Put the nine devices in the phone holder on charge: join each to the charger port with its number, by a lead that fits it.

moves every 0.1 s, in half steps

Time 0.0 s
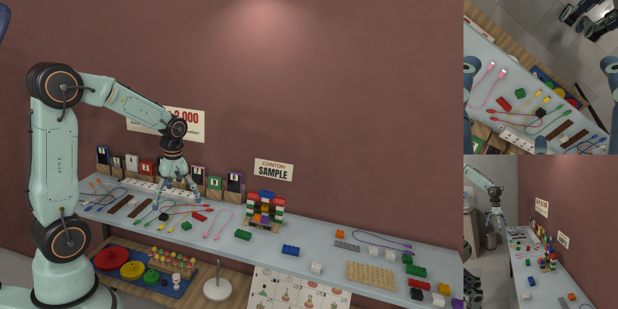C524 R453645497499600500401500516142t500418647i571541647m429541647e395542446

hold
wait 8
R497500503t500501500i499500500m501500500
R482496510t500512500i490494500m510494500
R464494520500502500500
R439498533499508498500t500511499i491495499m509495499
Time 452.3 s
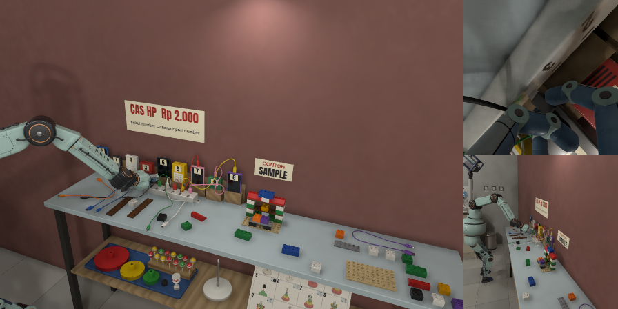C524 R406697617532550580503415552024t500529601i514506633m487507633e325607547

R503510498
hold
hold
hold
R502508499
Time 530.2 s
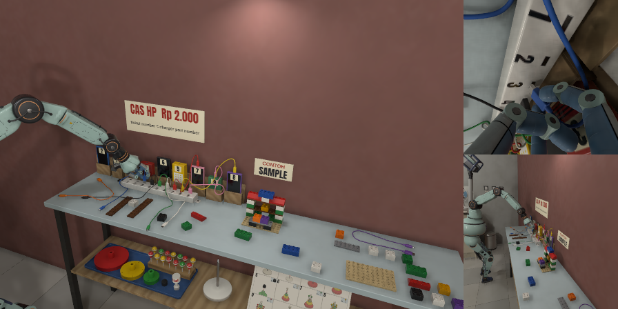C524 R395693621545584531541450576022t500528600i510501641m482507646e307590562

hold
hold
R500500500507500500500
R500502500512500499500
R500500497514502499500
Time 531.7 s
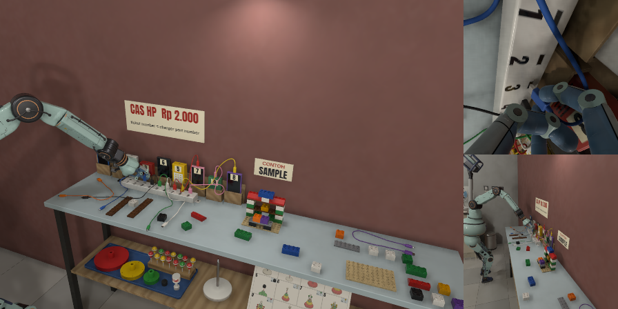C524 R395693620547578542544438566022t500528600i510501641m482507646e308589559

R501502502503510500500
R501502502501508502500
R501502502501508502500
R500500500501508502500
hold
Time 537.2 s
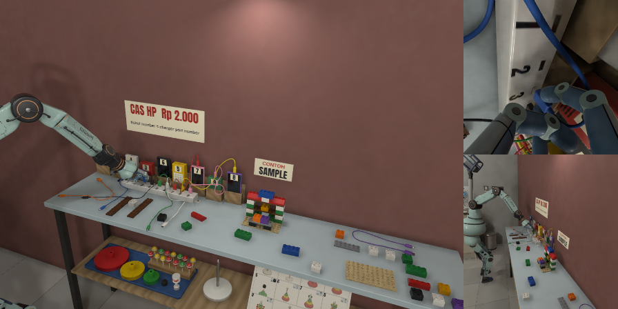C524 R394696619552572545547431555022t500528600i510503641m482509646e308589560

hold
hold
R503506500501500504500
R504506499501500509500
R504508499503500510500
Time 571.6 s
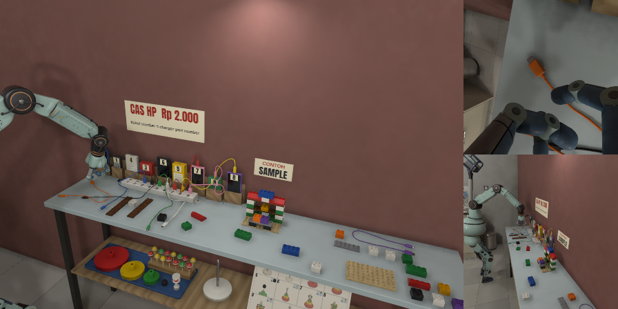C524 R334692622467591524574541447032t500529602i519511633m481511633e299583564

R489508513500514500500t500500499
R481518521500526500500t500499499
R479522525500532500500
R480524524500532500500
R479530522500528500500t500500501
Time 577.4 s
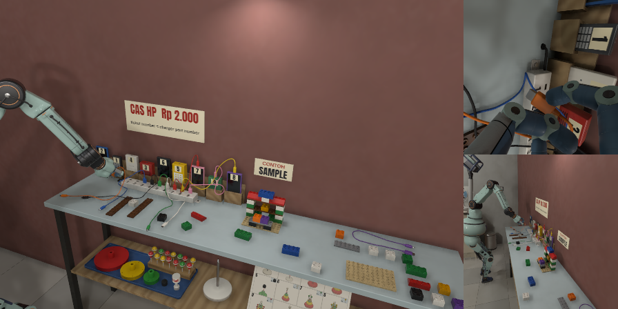C524 R364684610513570571557437552024t500527599i515506631m485506631e304573547

R541504502500476456500
R544504506497476455500
R546506509496476456500
R547506510498478460500
R543506511501486470500
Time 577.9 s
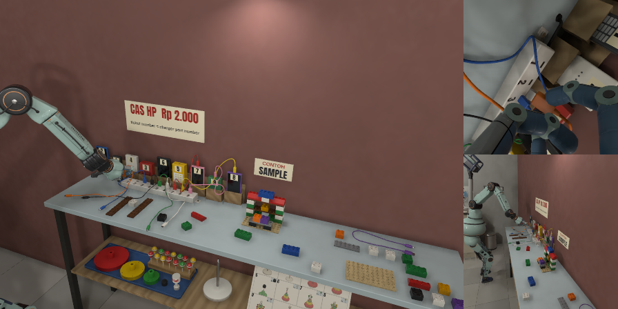C524 R376686611523564573515423562024t500527599i515506631m485506631e309579547

R534506510500492480500
R519504506
hold
hold
hold
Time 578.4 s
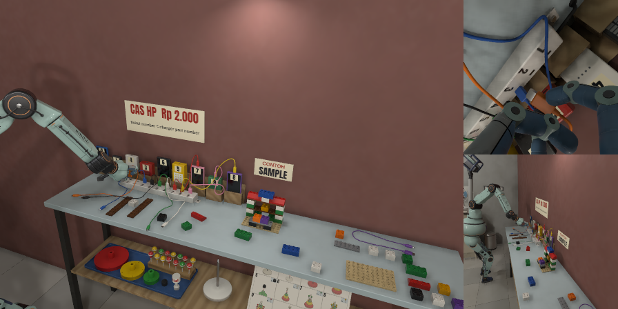C524 R381686613525562574506422563024t500527599i515506631m485506631e311582548

hold
hold
hold
hold
hold
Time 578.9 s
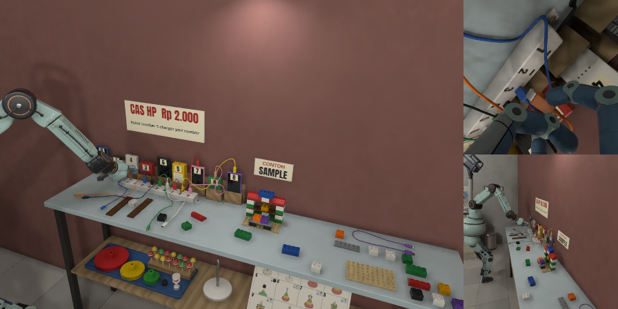C524 R381686613526562574506422562024t500527599i515506631m485506631e311582548

hold
hold
hold
R502514503503502498500
R505528511505504496500
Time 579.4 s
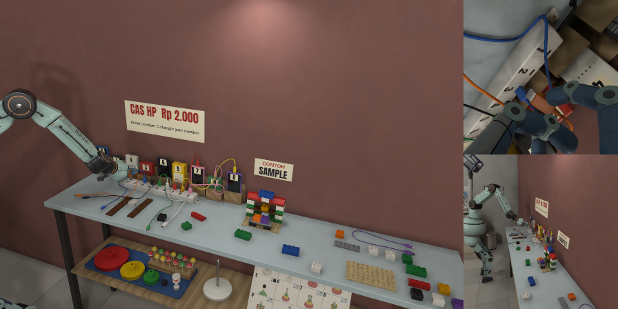C524 R381687613526561575506422562024t500527599i515506631m485506631e311583548

R511532522509506496500
R513524532511508495500
R514516537511508495500
R514508537511508495500
R513502532509506496500
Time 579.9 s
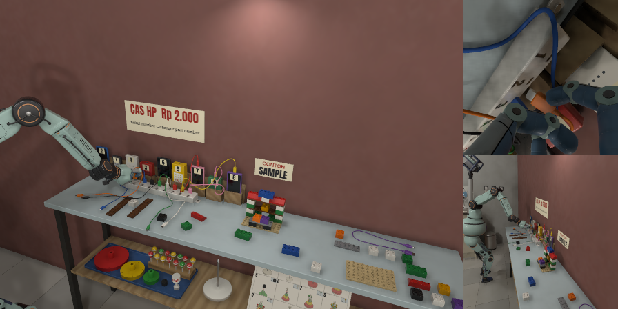C524 R385693621534553578506416554024t500527599i515506631m485506631e314591553

R509502526505504496500
R506500515
hold
hold
hold
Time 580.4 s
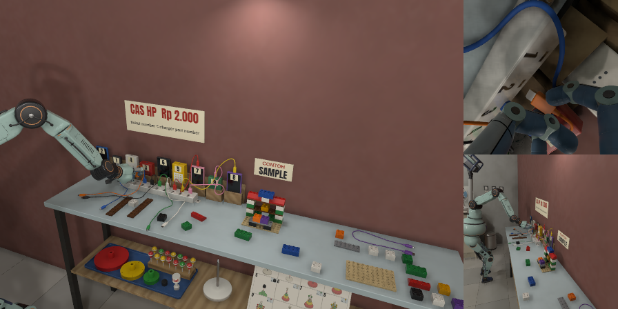C524 R386693625536551578506415552024t500527599i515506631m485506631e314593555

hold
hold
hold
hold
hold
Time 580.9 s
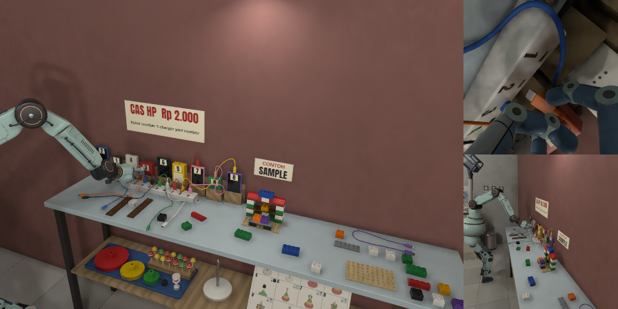C524 R386693625536551578506415552024t500527599i515506631m485506631e314593555

hold
hold
hold
hold
hold
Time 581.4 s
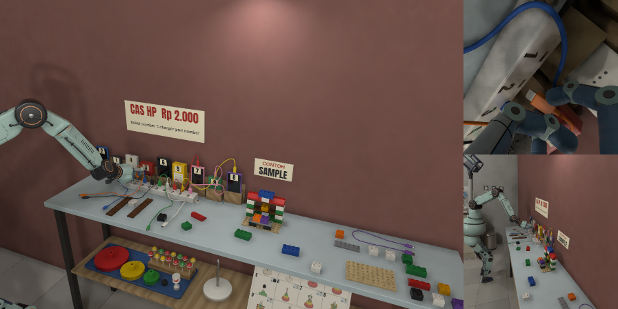C524 R386693625536551578506415552024t500527599i515506631m485506631e314593555

hold
hold
R500504500512498499500
R502508499519496496500
R503512498515498497500
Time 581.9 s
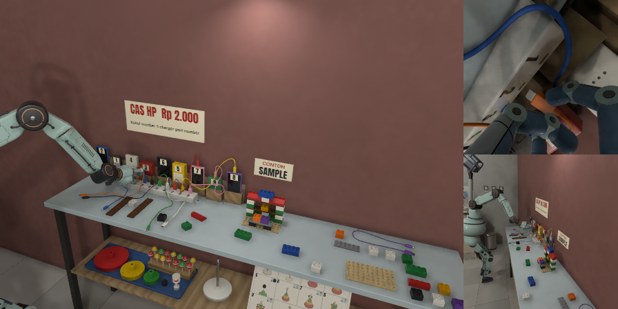C524 R386694625535545582504411546024t500527599i515506631m485506631e316596554

R502512499
R500512500
R500512500
hold
hold
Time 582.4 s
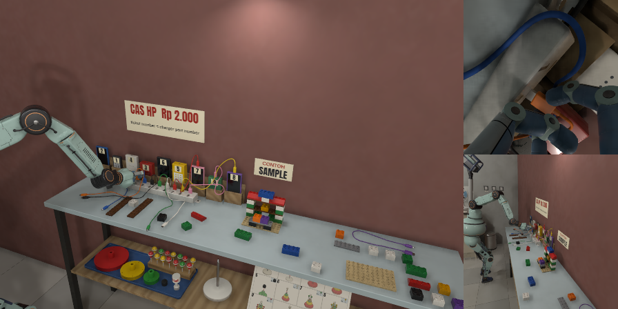C524 R386696625535542583504410544024t500527599i515506631m485506631e317599554

hold
R498504501
R497506502
R498506501
R500506500498500501500
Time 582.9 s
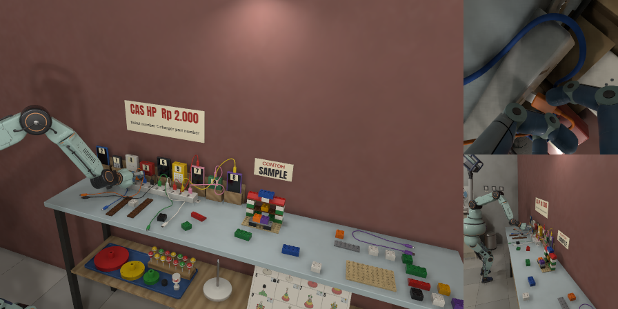C524 R386697625535542583504410544024t500527599i515506631m485507631e317599555

R502506499489500505500
R499504498477500509500t500499498
R499502498473500510500t500499499
R499500498473500510500t500500501
R498500497474500512500t500501503
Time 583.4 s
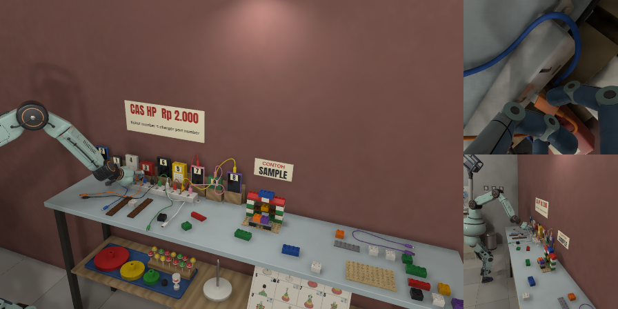C524 R386698624532559574509420559024t500526598i515507631m485509631e314594555

R499498498474500512500t500501502m508496495
R500500497483500507500t500500499
hold
hold
hold
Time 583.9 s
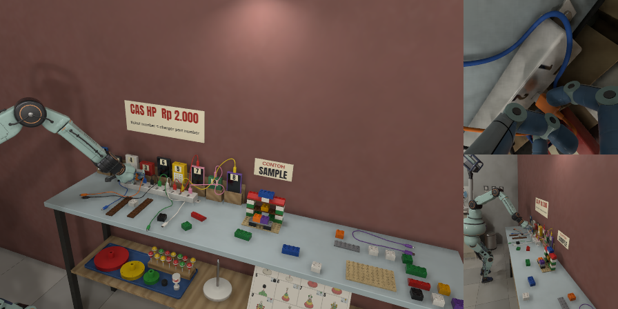C524 R386698624529569566513429569025t500527598i515507631m485508631e313592556

hold
hold
hold
hold
hold
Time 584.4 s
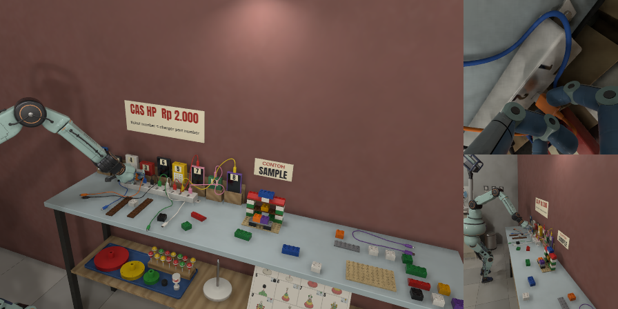C524 R386698624529569566513429569025t500527598i515507631m484508631e313592556

hold
hold
hold
hold
hold
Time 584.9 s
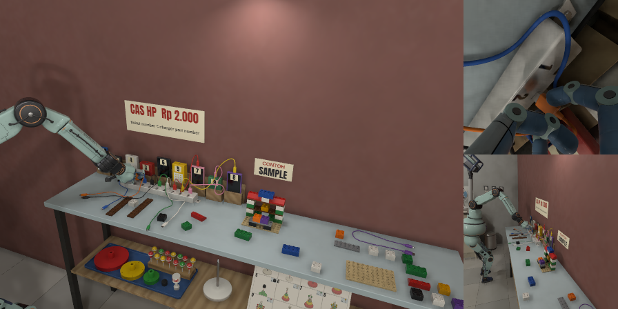C524 R386698624529569566513429569025t500527598i515507631m484508631e313592556

hold
hold
hold
hold
hold
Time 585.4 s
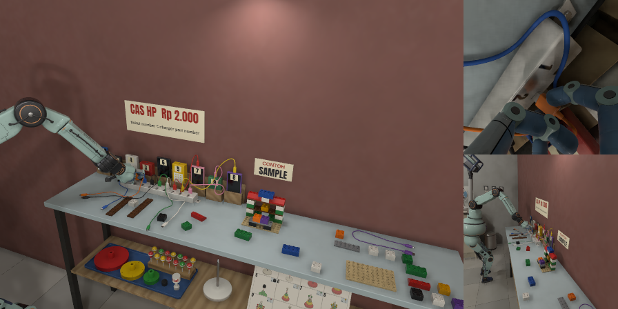C524 R386698624529569566513429569025t500527598i515507631m484508631e313592556

hold
hold
hold
hold
hold
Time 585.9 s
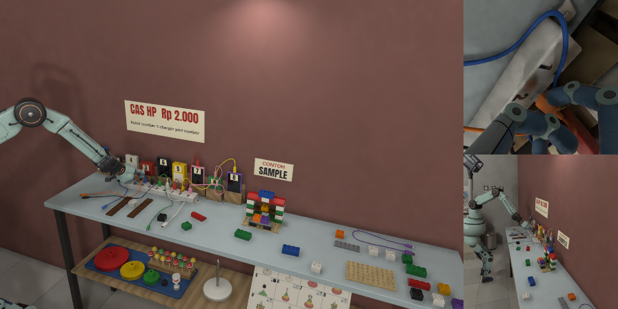C524 R386698624529569566513429569025t500527598i515507631m484508631e313592556

hold
hold
hold
hold
hold
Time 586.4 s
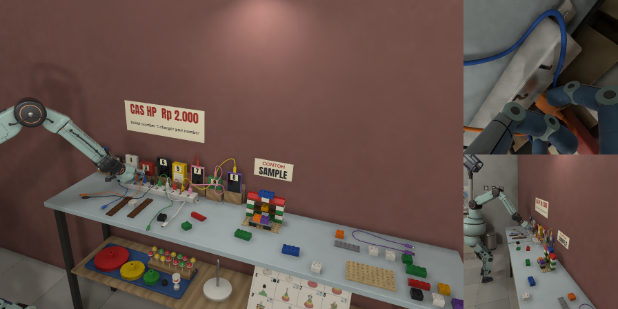C524 R385698624529569566513429569025t500527598i515507631m484508631e313592556

hold
hold
hold
hold
hold
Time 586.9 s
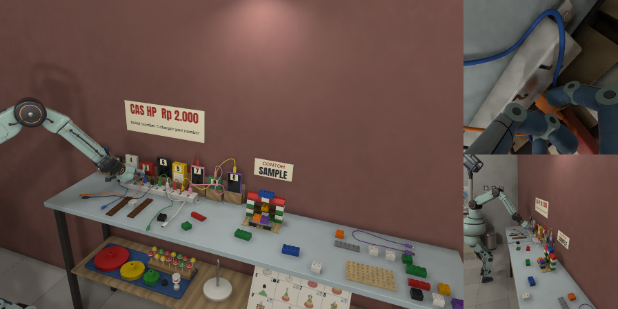C524 R386698624529569566513429569025t500527598i515507631m484508631e313592556

hold
hold
hold
R503502500502500503500
R504502499502500506500
hold
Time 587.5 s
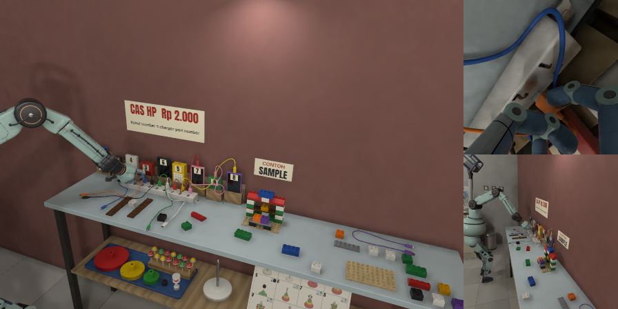C524 R386698624527570567515429568024t500527598i515507631m485508631e313593555

R503502498502500503500
R503504498504500505500
hold
hold
hold
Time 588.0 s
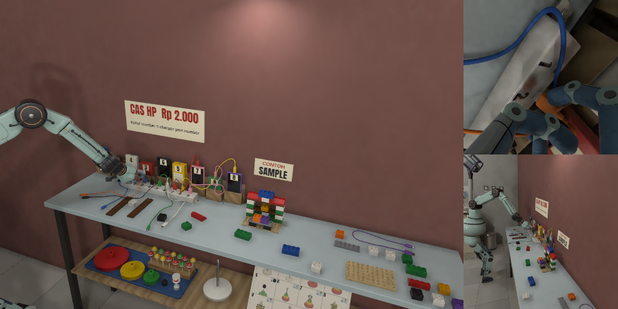C524 R386698624526569567516428568025t500527598i516507631m485508631e314593555

R502500499
R500500500
R498500501
R498500501
R498502501
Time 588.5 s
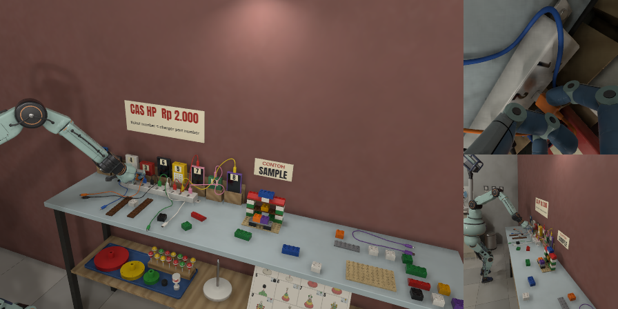C524 R386698624526569567517428567024t500527598i516506631m485508631e314593555

hold
R500506500
hold
R499506498
hold
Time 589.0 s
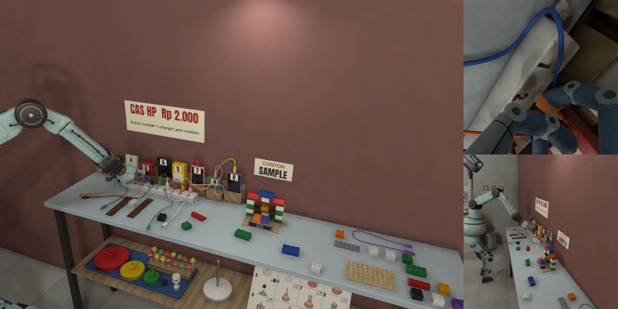C524 R386698624526569568516428567025t500527598i515507631m485508631e314593555

R500506500
hold
hold
R500500500
R499494498
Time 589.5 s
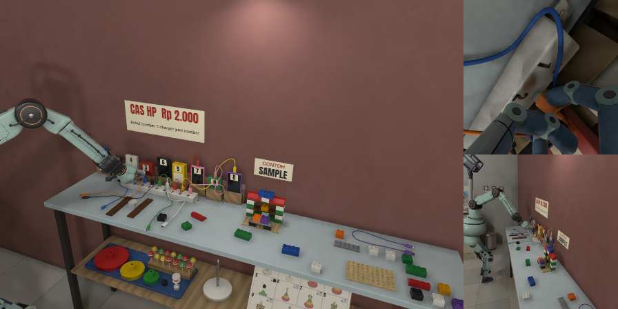C524 R386698624526569568517428567024t500527598i515506631m485508631e314593555

R498486497
R495478494
R490470480500502503500
R483470466497504507500
R471472459500510517500
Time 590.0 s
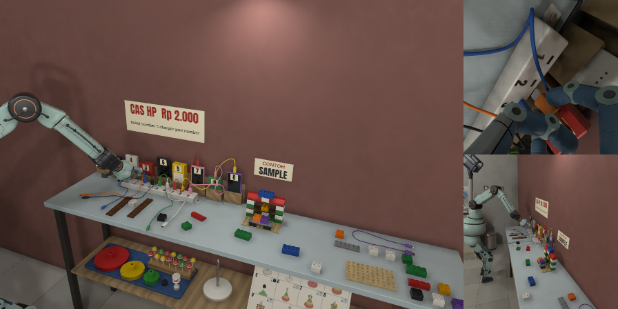C524 R383691618525571566521429567024t500527598i515506631m485506631e311586553

R462476458503518528500
R460484465504522536500
R458490473504524544500
R460494482503526545500
R462494485502526543500
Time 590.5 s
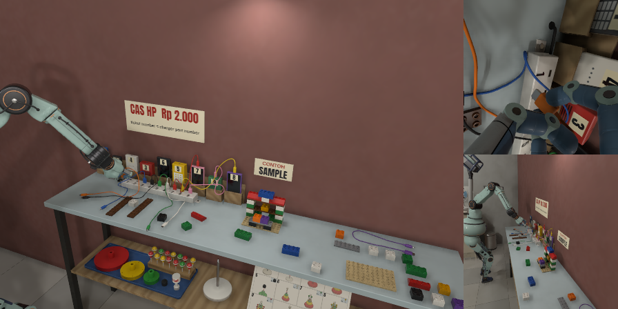C524 R371687611514575565559441556024t500527598i515506631m485506631e307578548

R462494488500524544500
R461494491498526546500
R463496497496526542500
R462498503494524544500
R465500506492524543500
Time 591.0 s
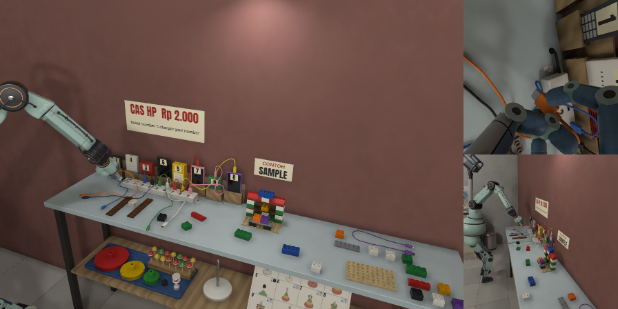C524 R361686609498579561588473539024t500527598i515506631m485506631e305575548

R467500506489526540500
R466502507487528539500
R464504509484526539500
R466508507481526538500
R466510507478528538500
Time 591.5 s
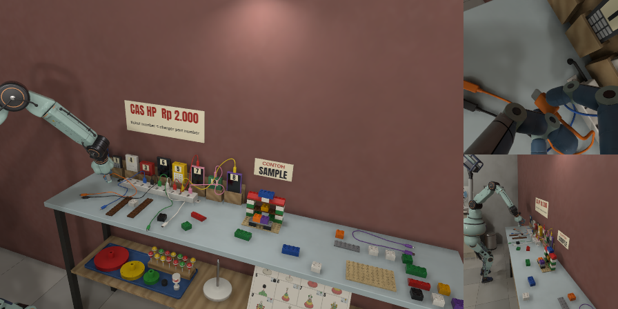C524 R351688611483584551598511516024t500527598i515506631m485506631e304576551

R467510509476530535500
R467510509473530532500
R465512510472528530500
R464516511468528528500
R466522517468528523500
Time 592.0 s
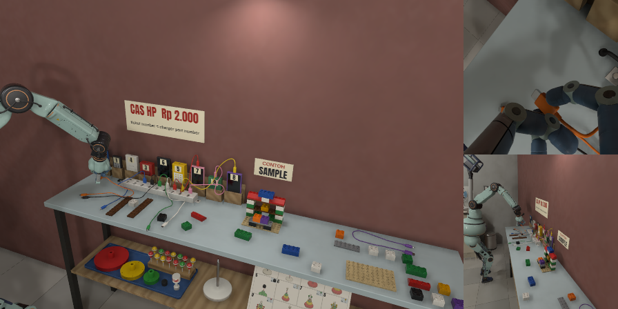C524 R341691613470589534591537483024t500527598i515506631m485506631e303579556

R463526524465528520500
R464534529467524516500
R470540527474518512500
R480538520486508508500
R488532511494502505500
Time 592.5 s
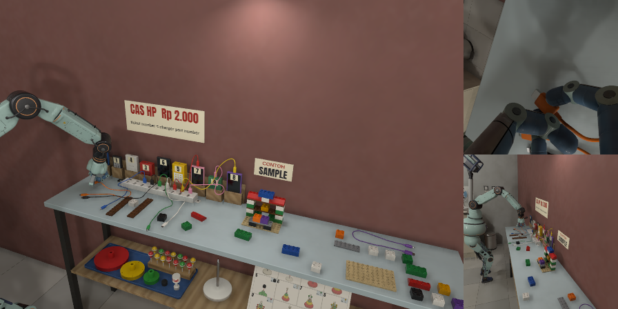C524 R333701619464591519582541460024t500527598i515506631m485506631e302588565

R494528505
R498524501
R500518500
R500510500
R500506500
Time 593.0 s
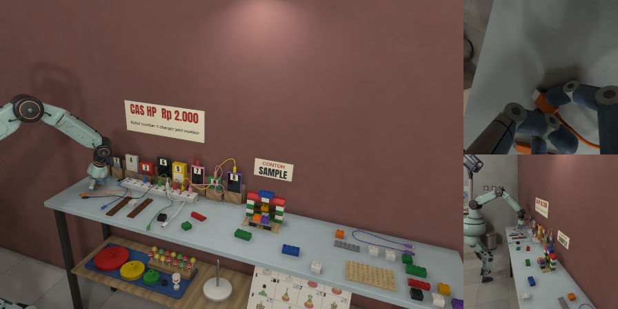C524 R333706619463591518582541460024t500527598i515506631m485506631e303592567

hold
hold
hold
Rt500500501i496500498m504499498
Rt500500499i499500500m501500500
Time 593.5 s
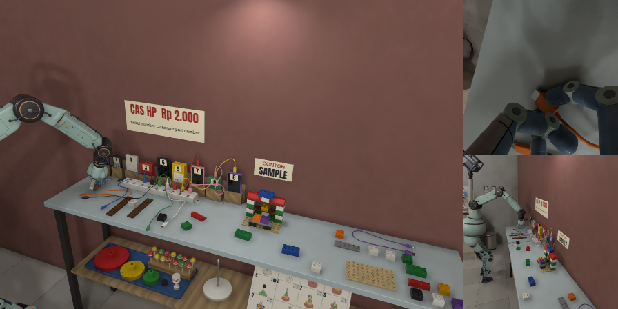C524 R333706619463591518582541460024t500527598i515506631m484506631e304592567

Rt500498500i502501500m498501500
Rt500496502i504502500m496502500
Rt500485512i510507501m490507500
Rt500471523i511508501m490508501
Rt500468525i508507501m494506501
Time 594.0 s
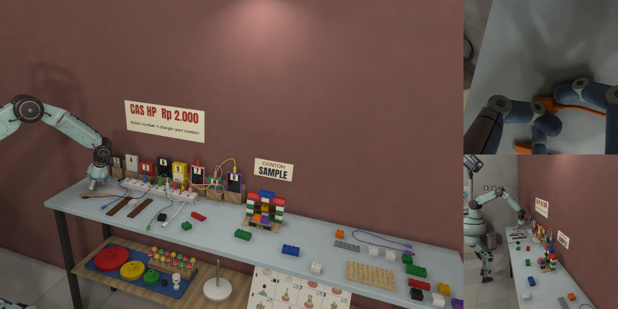C524 R333706619463591518582541460025t500507614i524513632m476512632e304592567

Rt500471520i502502501m501502501
Rt500479513i496499501m506498501
Rt500487508i493497501
Rt500493504i494497500
Rt500496501i496498500
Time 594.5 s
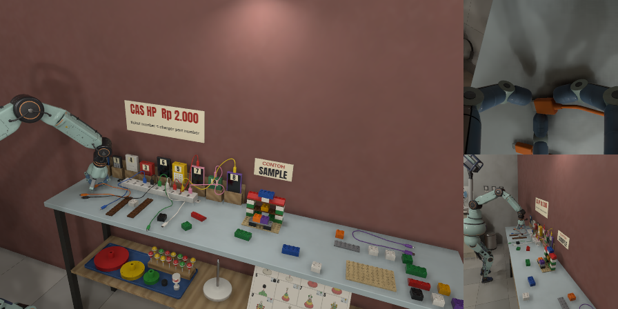C524 R333706619463591518582541460028t500480632i520512633m480511633e304592567

R500496500t500498500
R500488500
R500482500
R500478500
R500482500
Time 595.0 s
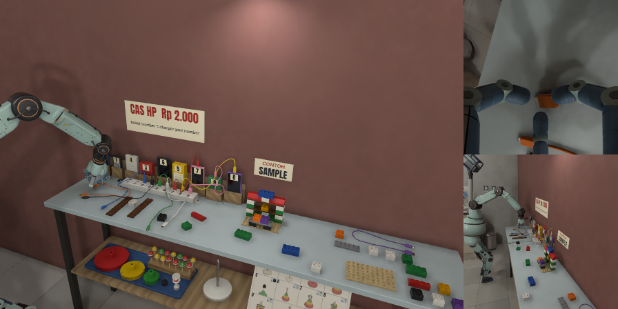C524 R333702619464591518582541460028t500478632i519511633m481511633e303590566

hold
hold
R500500500
hold
Rt500506501
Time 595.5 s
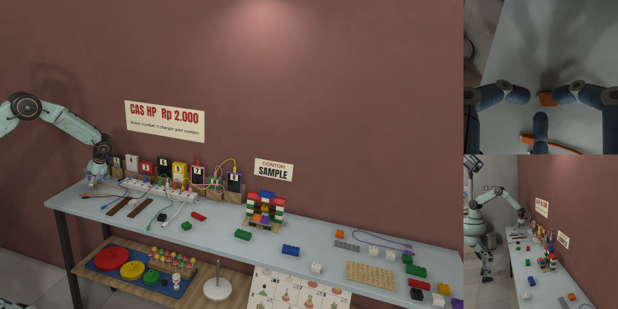C524 R333701619463591518582541460028t500478632i519511633m481511633e302589566

Rt500504504
Rt500508501
Rt500512495
Rt500512495
Rt500511494
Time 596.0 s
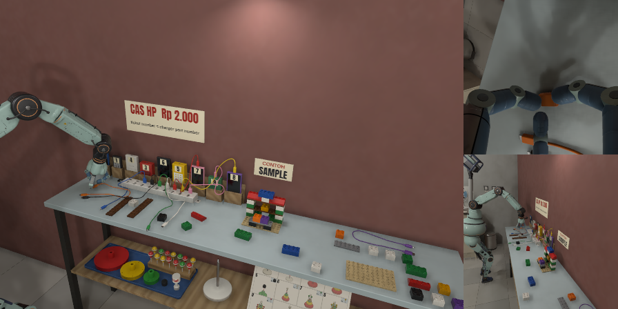C524 R333701619463591518582541460018t500493630i519511633m481511633e302589566

Rt500511493
Rt500511493
Rt500510493
Rt500510492
Rt500509492
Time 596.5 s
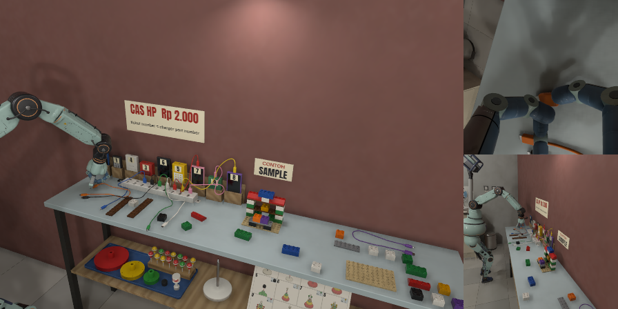C524 R333701619463591518582541460019t500509619i519511633m481511633e302589566

Rt500509491
Rt500508491
R500500500500498500500t500508491
R500498500500492500500t500507491
R502496499500484500500t500507492
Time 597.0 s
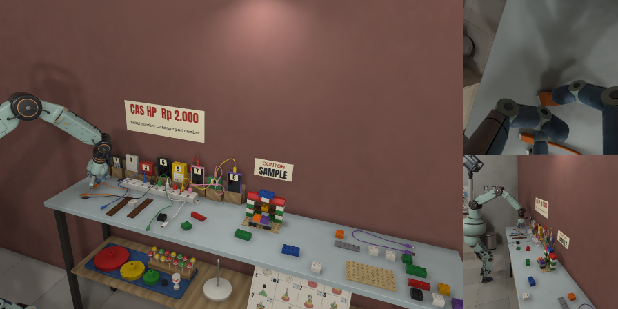C524 R333701619463591517584541463027t500521606i519511633m481511633e303589566

R503494500500482500500t500506492
R503494500500480500500t500505494
R503494500500480500500
R502496499500480500500t500502499
R503498500500480500500t500501501
